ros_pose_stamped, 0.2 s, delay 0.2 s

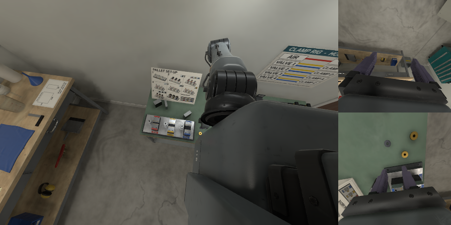R -46 -330 124, -1 0 -100, -1 100 0, 40. L 337 423 305, 36 22 -91, -14 97 18, 94. Base. Head -80 69. Camera 170 -55 997, 6 -36 -93, -98 -17 0
right_pose: {position: {x: -0.0462, y: -0.3297, z: 0.1242}, orientation: {x: 0.006, y: -1.000, z: -0.002, w: 0.003}}
right_gripper: {position: 0.0400}
left_pose: {position: {x: 0.3370, y: 0.4226, z: 0.3046}, orientation: {x: -0.050, y: 0.975, z: 0.102, w: 0.189}}
left_gripper: {position: 0.0940}
base: {forward: 0.0000, left: 0.0000, turn_left: 0.000}
head: {pan: -1.397, tilt: 1.200}

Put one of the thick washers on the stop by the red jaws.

right_pose: {position: {x: -0.1123, y: -0.3442, z: 0.0568}, orientation: {x: 0.006, y: -1.000, z: -0.001, w: 0.002}}
right_gripper: {position: 0.0370}
left_pose: {position: {x: 0.3368, y: 0.4226, z: 0.3044}, orientation: {x: -0.050, y: 0.975, z: 0.102, w: 0.189}}
base: {forward: 0.0001, left: -0.0001, turn_left: 0.000}
